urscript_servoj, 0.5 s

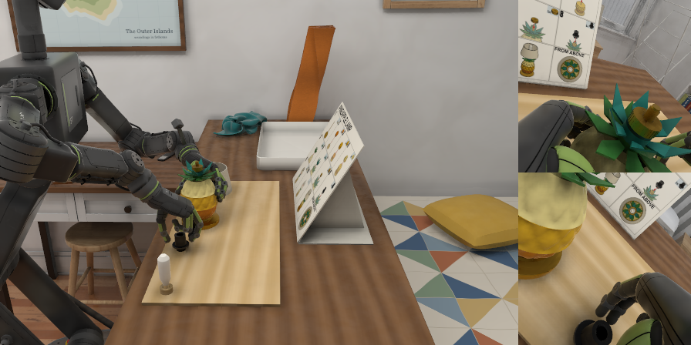R joints 92 77 -124 134 -153 51 -103, 375 -251 47, 0 0 -100, 100 10 0, 42, tips 14 18 125, 24 75 126, 6 76 126, -10 40 66, -22 39 59. L joints 30 18 -51 104 47 -41 61, 428 -105 97, -23 -85 -47, -97 26 1, 93, tips 15 10 124, 21 -96 126, 4 -99 126, -12 -99 122, -28 -93 107. Torso joints 464. Base. Camera 458 -1341 650, 10 92 -38, 99 -11 -1
servoj([1.6022, 1.3490, -2.1596, 2.3380, -2.6653, 0.8835, -1.7942]) # right
rq_move(143) # right
set_thumb([0.014, 0.018, 0.125]) # right
set_index([0.024, 0.075, 0.126]) # right
set_middle([0.006, 0.076, 0.126]) # right
set_ring([-0.010, 0.040, 0.066]) # right
set_little([-0.022, 0.039, 0.059]) # right
servoj([0.5304, 0.3157, -0.8980, 1.8104, 0.8222, -0.7208, 1.0564]) # left
rq_move(8) # left
set_thumb([0.015, 0.010, 0.124]) # left
set_index([0.021, -0.096, 0.126]) # left
set_middle([0.004, -0.099, 0.126]) # left
set_ring([-0.012, -0.099, 0.122]) # left
set_little([-0.028, -0.093, 0.107]) # left
set_torso([0.464])
set_base([0.000, 0.000, 0.0000])

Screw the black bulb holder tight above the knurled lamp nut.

servoj([1.5831, 1.3355, -2.1598, 2.3253, -2.6896, 0.8765, -1.7729]) # right
rq_move(180) # right
set_thumb([0.015, 0.031, 0.125]) # right
set_index([0.024, 0.062, 0.126]) # right
set_middle([0.006, 0.063, 0.126]) # right
set_ring([-0.010, 0.041, 0.065]) # right
servoj([0.5221, 0.3131, -0.8996, 1.8082, 0.8120, -0.7122, 1.0538]) # left
rq_move(49) # left
set_thumb([0.011, -0.018, 0.128]) # left
set_index([0.021, -0.074, 0.127]) # left
set_middle([0.005, -0.088, 0.126]) # left
set_ring([-0.013, -0.095, 0.122]) # left
set_little([-0.028, -0.093, 0.108]) # left
set_base([0.000, 0.000, 0.0003])
